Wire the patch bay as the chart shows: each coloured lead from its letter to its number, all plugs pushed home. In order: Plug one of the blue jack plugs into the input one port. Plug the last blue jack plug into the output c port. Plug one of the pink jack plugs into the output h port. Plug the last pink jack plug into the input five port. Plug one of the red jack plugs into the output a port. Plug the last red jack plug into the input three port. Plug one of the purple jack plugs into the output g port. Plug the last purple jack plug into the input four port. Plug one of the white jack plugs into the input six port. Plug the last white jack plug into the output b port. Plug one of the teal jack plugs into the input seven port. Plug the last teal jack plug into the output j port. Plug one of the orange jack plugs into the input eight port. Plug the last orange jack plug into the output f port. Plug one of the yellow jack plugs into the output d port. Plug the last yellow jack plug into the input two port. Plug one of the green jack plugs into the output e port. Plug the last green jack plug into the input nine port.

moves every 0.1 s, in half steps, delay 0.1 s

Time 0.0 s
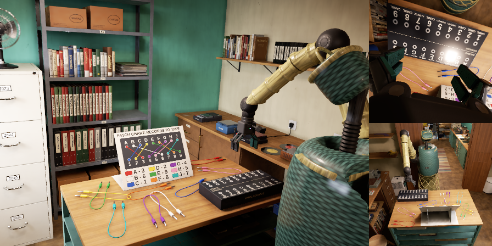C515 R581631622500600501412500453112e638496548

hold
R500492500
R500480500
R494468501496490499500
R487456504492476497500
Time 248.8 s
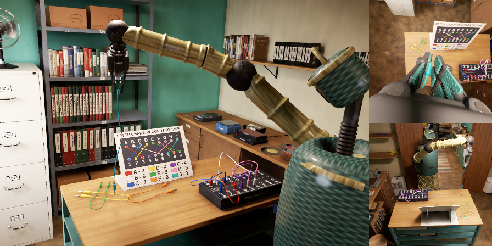C515 R433549564491591541598500522012e555528542

R542502539494514499500
R553502549494516497500e539490551
R564504559494520497500e548490558
R572506568492522499500e555488561
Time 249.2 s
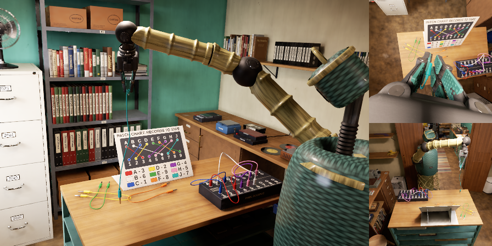C515 R445550574497592538600500509012e564525553

R576506571490524498500e559490560
R578506571490526498500e560492558
R576506571492526499500e560494554
R576506571492524501500e560496554
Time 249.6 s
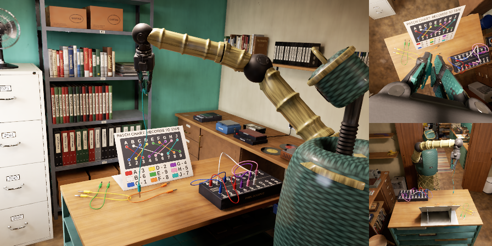C515 R461551590503595532600500491012e577523566

R578504569492524501500e563498552
R578504569492524501500e561500550
R576506571492526501500e561502548
R576506571492526501500e562504546
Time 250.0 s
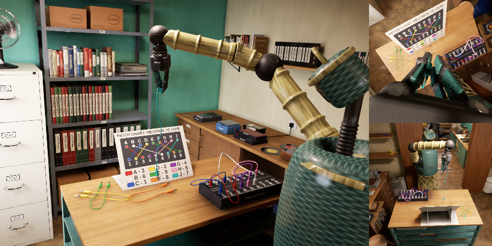C515 R479553606507596525596500472012e591523578

R576506571491524503500e562506542
R578506569491524503500e563508540
R578506569491526503500e563510540
R576506569491524503500e561506534
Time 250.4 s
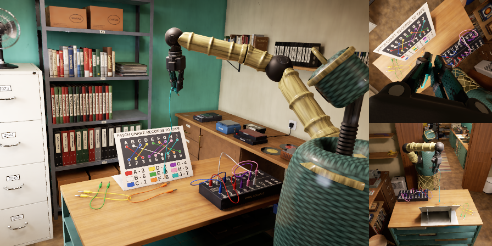C515 R496554622509598517589500454012e606524587

R576506569491524503500e560492517
R576504569493526505500
R575504566493526505500
R576508569493524505500
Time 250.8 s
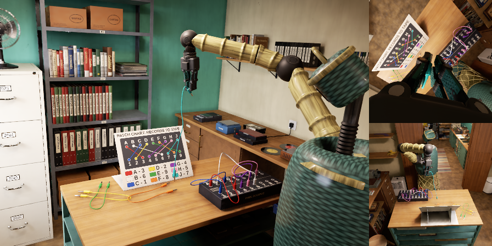C515 R513556638508599510578500438012e619524592

R576510571493526505500e560520528
R576510569495526507500e558522529
R576510569495526507500e559520525
R577512567495526507500e557518523
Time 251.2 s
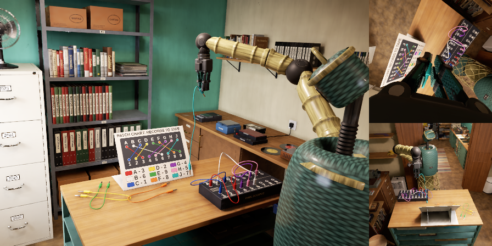C515 R530558654504600503564500423012e632528599

R575516564495526507500e555522523
R575520564495528507500e555524523
R573528562495530507500e560526519
R571540554497530508500e564528520
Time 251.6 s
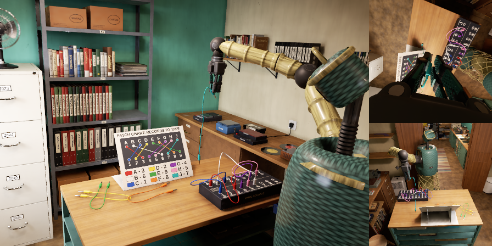C515 R546563669498600499546500411012e645533604

R559562536497528508500e570534519
R546580515497524506500e572536517
R535592493499516504500e574536516
R530594474499510504500e577538512
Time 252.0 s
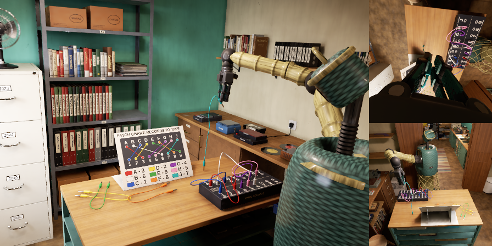C515 R558581674493600498530500405012e661541608

R537586459497504506500
R547576449497502508500
R556566440497500508500
R559558434497500508500e603564500
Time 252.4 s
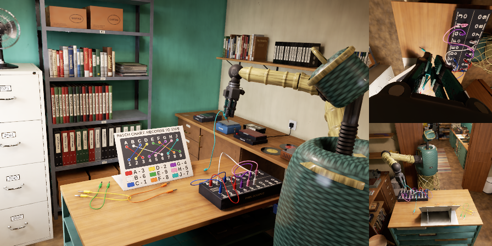C515 R568598663488599497528501404012e681550609

R561552433495500507500e604578498
R563550433495500509500e603580492
R565548431494498513500e606588484
R566546429494498515500e602600480
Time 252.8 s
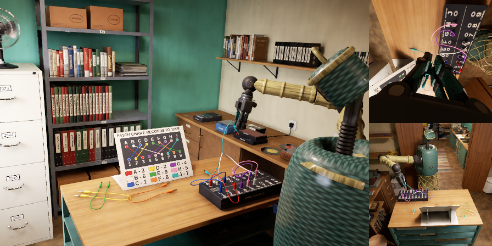C515 R582610649480598495527501404012e704568607

R563546431494500515500
R561546437493500517500
R556548440493498519500
R554550442493498521500
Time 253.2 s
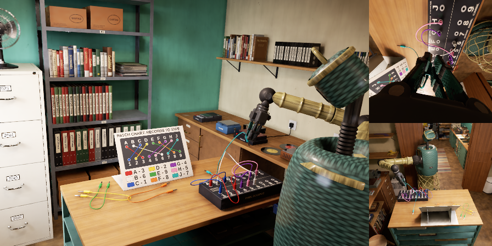C515 R595621635467594491527501404012e725596601

R551554445491498521500e569640450
R549560447490498525500e565630435
R548568449492500525500e567626421
R541560456492500525500
